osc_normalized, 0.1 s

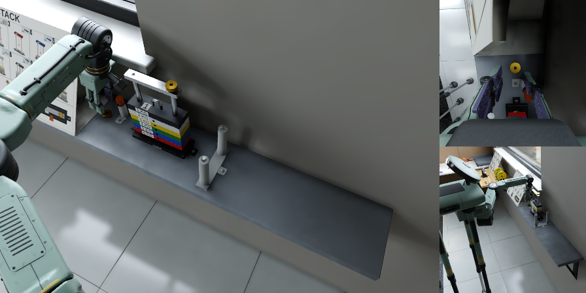R 784 335 83, 2 20 -98, 98 -19 -1, 41. Base. Camera 262 -176 806, 54 15 -83, 30 -95 2

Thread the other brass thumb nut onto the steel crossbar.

[0.011, 0.001, -0.004, 0.009, -0.005, 0.019, 0.31, 0.000, 0.000, 0.000]
